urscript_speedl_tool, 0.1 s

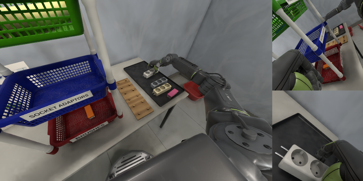R 134 477 653, -12 98 14, -61 -18 77, 42, tips 15 16 124, 24 74 125, 7 74 125, -10 40 60, -21 40 54. L -458 189 -74, 19 95 24, -58 30 -75, 0, tips 21 -44 80, 17 -48 124, 6 -44 74, -10 -40 66, -22 -39 59. Base. Head -22 48. Camera 530, 0 74 67, 100 0 0

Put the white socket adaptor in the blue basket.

speedl(in_tool([0.127, 0.019, -0.186, -0.22, 0.34, -0.62]), a=5) # right
rq_move(182) # right
set_thumb([0.000, 0.000, 0.000]) # right
set_index([0.000, 0.000, 0.000]) # right
set_middle([0.000, 0.000, 0.000]) # right
set_ring([0.000, 0.000, 0.000]) # right
set_little([-0.002, 0.006, -0.011]) # right
speedl(in_tool([0.000, 0.000, 0.000, 0.00, 0.00, 0.00]), a=5) # left
rq_move(255) # left
set_thumb([0.000, 0.000, 0.000]) # left
set_index([0.000, 0.000, 0.000]) # left
set_middle([0.000, 0.000, 0.000]) # left
set_ring([0.000, 0.000, 0.000]) # left
set_little([0.000, 0.000, 0.000]) # left
set_base([0.000, 0.000, 0.00])
set_head([0.00, 0.00])
